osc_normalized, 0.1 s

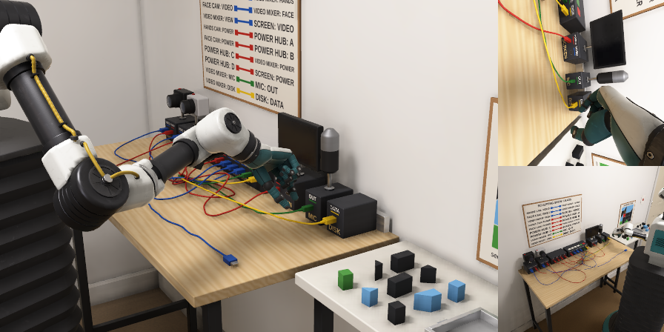R 440 -472 108, 16 -55 -82, 96 26 1, 19, tips 15 23 124, 15 70 126, 6 43 74, -10 40 66, -21 40 59. Base. Camera -585 -1251 600, 72 62 -31, 65 -76 -3

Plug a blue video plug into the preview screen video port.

[-0.062, 0.028, 0.008, 0.003, -0.004, -0.173, 0.62, 0.000, 0.000, 0.000, 0.000, 0.000, 0.000, 0.000, 0.000, 0.000, 0.000, 0.000, 0.000, 0.000, 0.000, 0.000, 0.000, 0.000, 0.000]
